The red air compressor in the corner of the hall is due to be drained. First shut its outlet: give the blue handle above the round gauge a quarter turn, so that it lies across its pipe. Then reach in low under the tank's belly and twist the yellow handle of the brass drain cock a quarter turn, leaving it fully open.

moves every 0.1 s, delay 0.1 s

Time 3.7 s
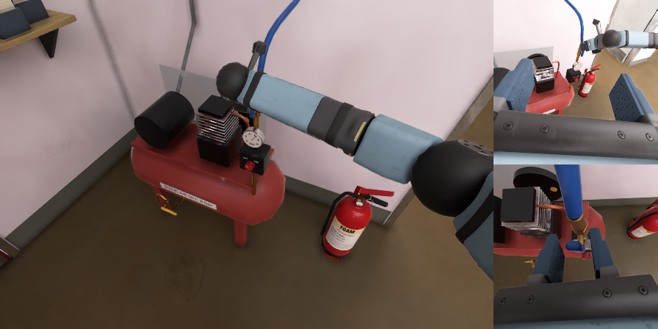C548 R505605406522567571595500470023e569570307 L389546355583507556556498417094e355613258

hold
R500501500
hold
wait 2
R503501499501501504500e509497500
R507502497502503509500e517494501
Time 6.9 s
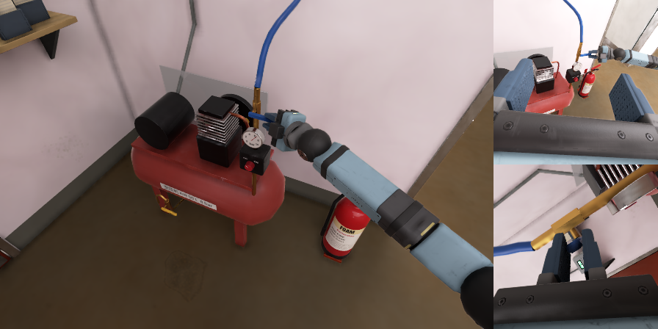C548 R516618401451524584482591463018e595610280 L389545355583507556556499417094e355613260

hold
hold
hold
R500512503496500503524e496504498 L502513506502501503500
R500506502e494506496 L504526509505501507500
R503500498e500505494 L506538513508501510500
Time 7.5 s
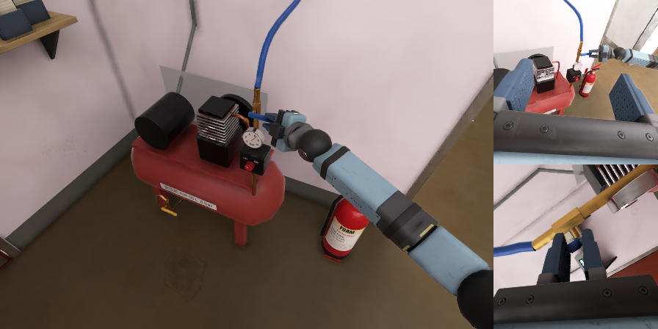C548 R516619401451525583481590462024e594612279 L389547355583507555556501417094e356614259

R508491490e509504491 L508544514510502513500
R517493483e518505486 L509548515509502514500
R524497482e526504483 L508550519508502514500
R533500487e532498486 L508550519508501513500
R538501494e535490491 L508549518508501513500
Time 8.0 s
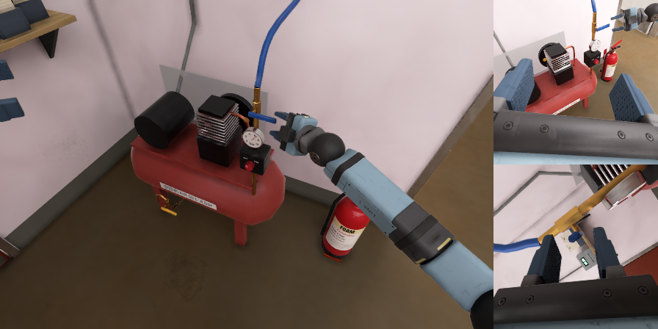C548 R523617394450525583478589460042e600615272 L393572363582518555549527417094e363620256

R532502500e528487497 L508548519507501513500
R523503504e519488501 L509549520507500513500
R512503504e509493502 L508549520507500513500
Re503497501 L508549520506500514500
L508549520506500514500
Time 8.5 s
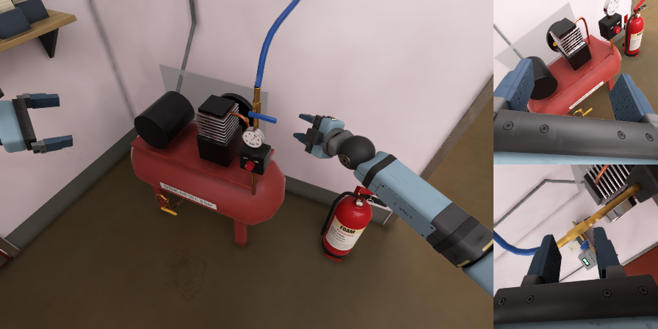C548 R538618393450525583478589460042e613610270 L398599374577529557538550423094e369625256

L508548520506500513500
L508548520506500513500
L508548520505500513460e512506509
L508548520505500513460e514507510
L507548520505499513460e513506510
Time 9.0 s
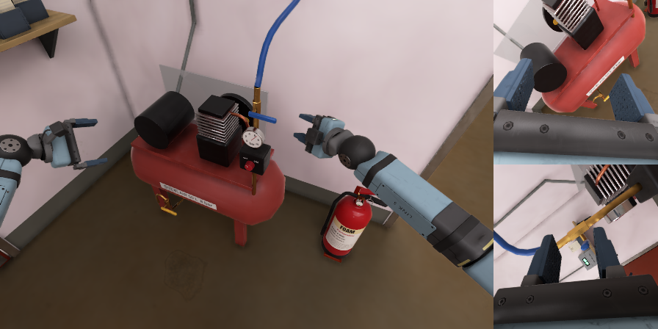C548 R538618394450525583478589460042e613610270 L403626386568541561523567429094e374628259

L507548520504499514465e513506511
L507548520504499514500
L507549520504499514500
L507548519504499514500
L507548518503499514500e519505515
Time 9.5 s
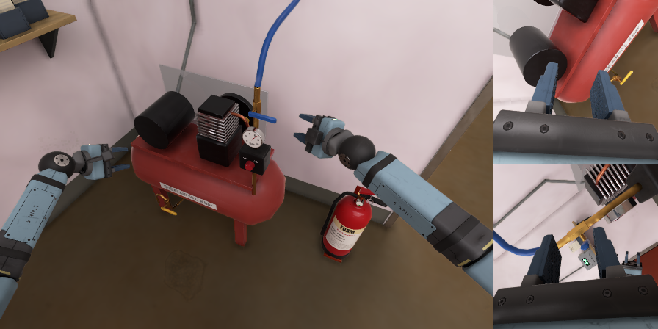C548 R538618394450525583478589460042e613610270 L407654397556551565504577436042e382631267

L506549518503498514500e521505517
L506549518503497514500e521504518
L505549518502497514500e521503520
L505549516502497514500e522502522
L503548514501496514500e523500522
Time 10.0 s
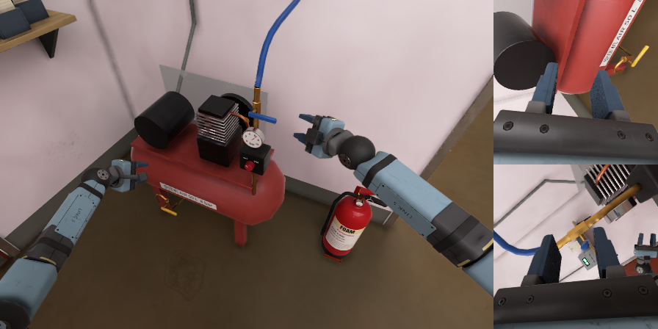C548 R538618394450525583478589460042e613610270 L411681407539560570484579441042e393633277

L502541510500496512500e521500519
L501530506500496509500e516500514
L500517503500498505500e509500507
Le503500503
hold
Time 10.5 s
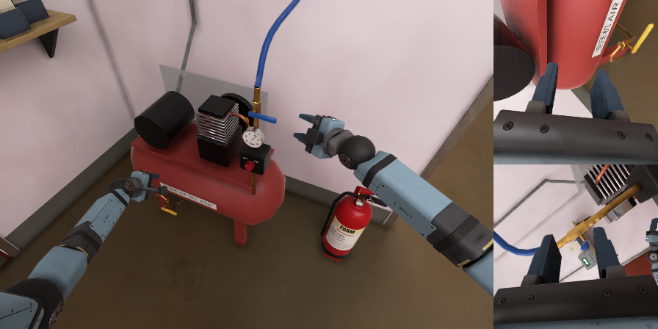C548 R538618394450525583478589460042e613610270 L413700412523565573472576441042e402633285

hold
hold
R500503500 L501502500
R500507500e500507500 L501507500e500507500
R500512500e500513500 L500512500e500513499
R500516500e500517500 L499516500e500517499
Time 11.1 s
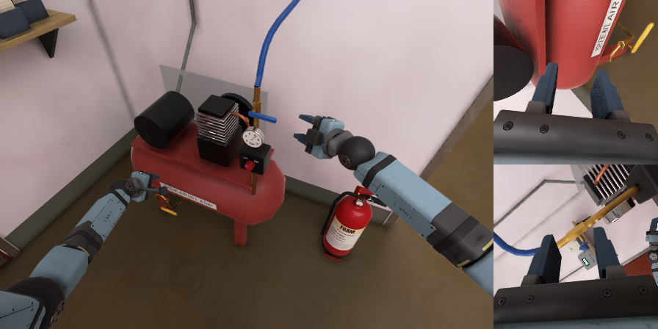C548 R538618394450525583478589460042e613610270 L413701412523565573472576441042e403633286

R500519500e500519500 L500519500e500519500
R500524500e499521500 L500524500e500520501
R500526500e499522499 L500526500e500520502
R500524500e499522499 L500524500e500520502
R500521500e500520500 L500521500e500520500
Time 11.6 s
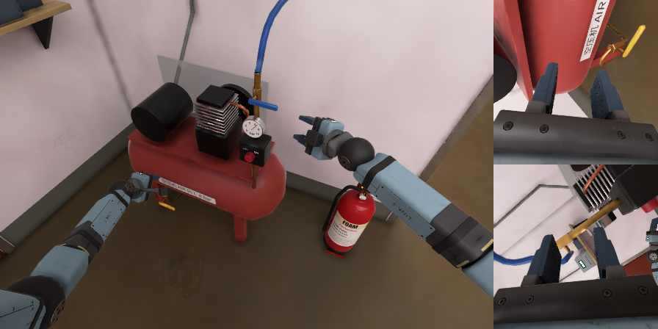C548 R538620393450525583478589460042e613610269 L413702412523565573472576441042e403633286

R500520500e500520500 L500520500e500520500
R500518500e500520500 L500519500e500520499
R500519500e500520500 L500519500e500520500
R500519500e500519500 L500519500e500520499
R500520500e500520500 L500520500e500520500
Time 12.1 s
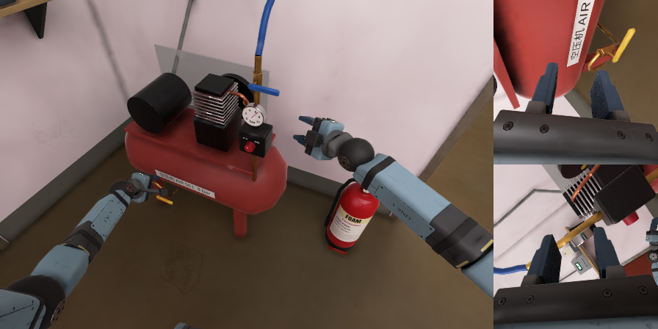C548 R538620394450525583478589460042e613610270 L413702412523565573472576441042e403633286

R500519500e500520500 L500519500e500520500
R500520500e500520500 L500520500e500520500
R500520500e500520500 L500520500e500520500
R500520500e500520500 L500520500e500520500
R500520500e500520500 L500520500e500520500
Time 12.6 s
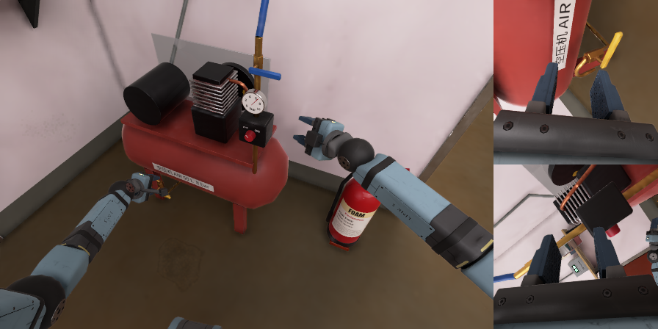C548 R538620393450525583478589460042e613610269 L413702412523565573472576441042e403633286

R500520500e500520500 L500520500e500520500
R500520500e500520500 L500520500e500520500
R500519500e500520500 L500519500e500520500
R500519500e500519500 L500519500e500520500
R500519500e500519500 L500519500e500520500
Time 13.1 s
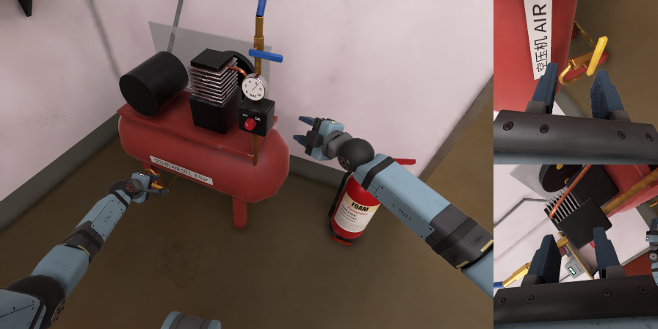C548 R538620394450525583478589460042e613610269 L413702412523565573472576441042e403633286

R500520500e500519500 L500520500e500520500
R500519500e500520500 L500519500e500520500
R500518500e500519500 L500518500e500520499
R500515500e501518501 L500515500e499520498
R500511500e501515501 L500511500e499517497
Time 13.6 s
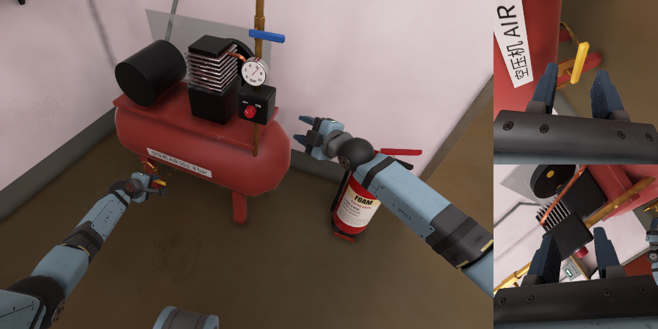C548 R538620393450525583478589460042e613610270 L413702412523565573472576441042e403633286

R500506500e501508500 L500506500e500510499
Re500502500 L500502500
hold
R500501500
hold
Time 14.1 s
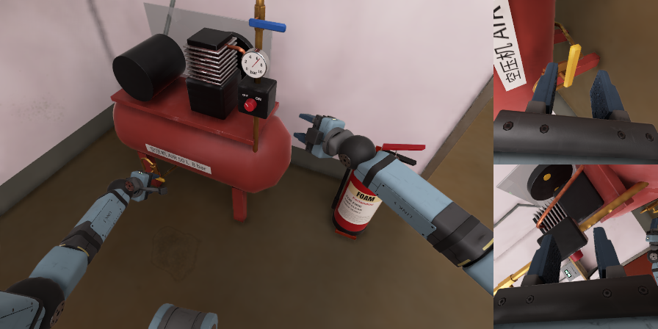C548 R538618394450525583478589460042e613610270 L413700412523565573472576441042e403633285

hold
L504507508
L507514516
L509517520
R500500500 L509517519
L506512514
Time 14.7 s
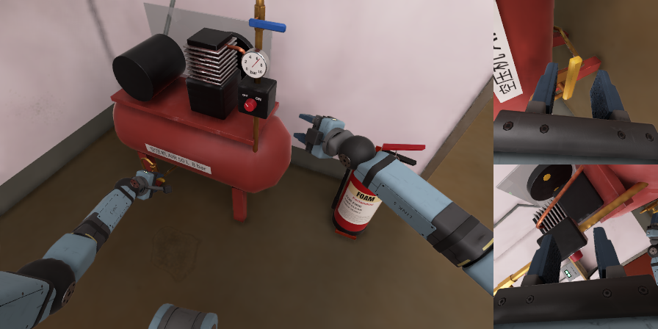C548 R538618394450525583478589460042e613610270 L415705418523565573472576441042e407629295

L503507508500500500460
L502504504500500500460
L501503502500500500460
L500501501500500500460
hold
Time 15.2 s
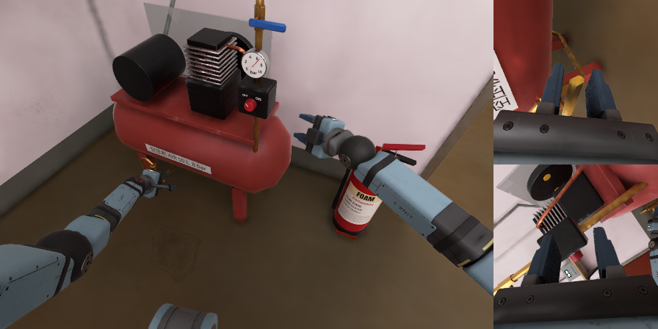C548 R538618394450525583478589460042e613610270 L417709423523564573472576441020e412625305

hold
hold
hold
L500497500500499496500
L500492500501497491500
L499486501502494484500
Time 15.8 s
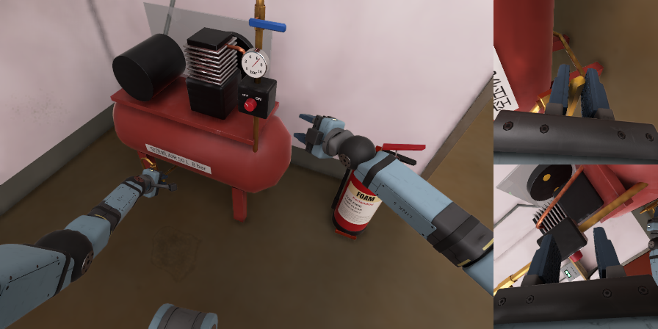C548 R538618393450525583478589460042e613609270 L418709422524564573473577442018e412625305

L497481502502492480500
L496481503502489480500
L494481504502487481500
L493482505501486481500
L492483505500486482500
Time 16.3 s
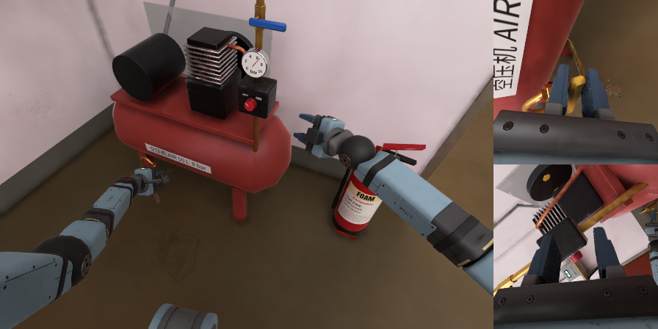C548 R538618393450525583478589459042e613609269 L417703422536553577505581442019e412626302

L491485506499485482500
L490485507497485482500
L489486507496485483500
L489488508496485483500e502502498
L488489509495484484500e502501500
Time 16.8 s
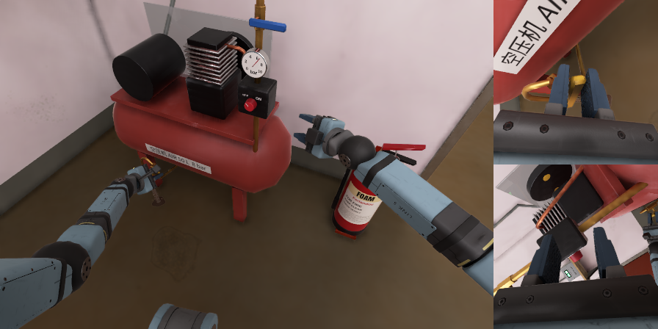C548 R538618393450525583478589460042e613609270 L415699423537544582540572443019e412627300

L488490510493484484500e499499501
L487491511492484485500
L487492511492485485500
L486493511492486485500
L486494511491487486500
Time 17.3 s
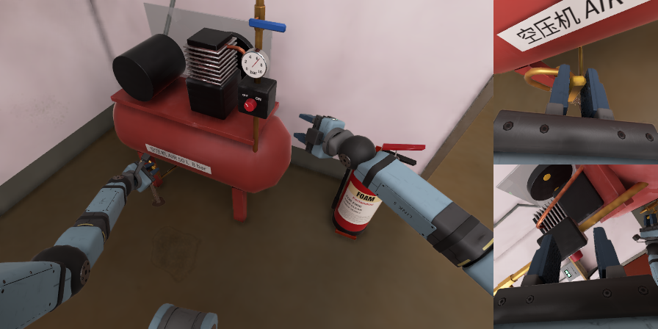C548 R538618394450525583478589460042e613610270 L411695425531544584570550448017e411628299

L485496511491487487500
L485497511490487487500
L484498511490488488500
L484499512490489488500
L483500512489489489500
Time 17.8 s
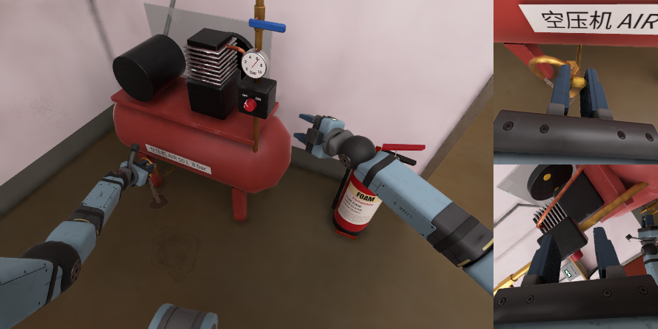C548 R538618394450525583478589460042e613610270 L407694427527551581588520458016e407627300

L483501512489488490500
L484502511490489492500
L485502511493492494500
L487502510496494498500
hold
